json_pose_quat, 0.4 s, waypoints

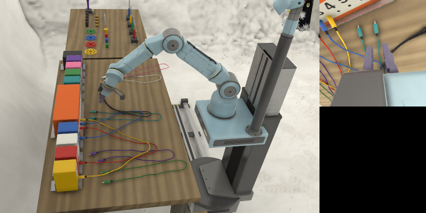R 730 -67 97, 42 -4 -91, -12 -99 -1, 21. Base. Camera 719 1304 1138, -18 -77 -62, -98 17 7
{"arm": {"position": [0.730, -0.067, 0.097], "rotation": [0.010, 0.975, -0.058, 0.216], "gripper": 0.021}, "base": [0.000, 0.000, 0.000]}

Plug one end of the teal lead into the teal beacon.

{"arm": {"position": [0.769, -0.075, 0.014], "rotation": [0.016, 0.973, -0.066, 0.219]}}
